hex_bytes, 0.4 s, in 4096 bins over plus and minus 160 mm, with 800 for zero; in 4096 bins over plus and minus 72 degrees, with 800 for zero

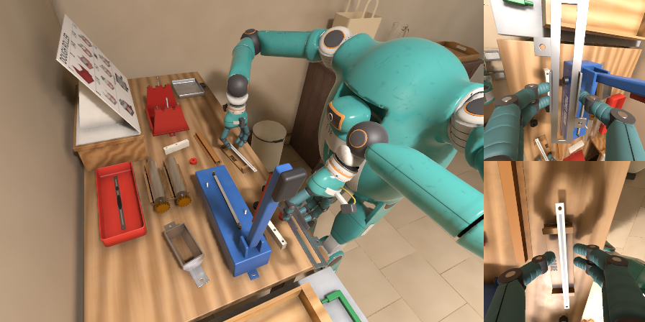R 14 608 762, 0 100 0, 83 0 56, 27, tips 0 -23 145, 12 22 147, -12 22 146. L 164 497 367, -40 91 -9, -84 -40 -38, 39, tips 0 28 145, 12 -27 146, -12 -27 147. Base. Camera 654, 5 67 74, 100 -7 0

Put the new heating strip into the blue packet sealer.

8007F48A77FE8007F7C6D800800800800800800800800800800800800800800800CF7800800800800800800800800800800800800
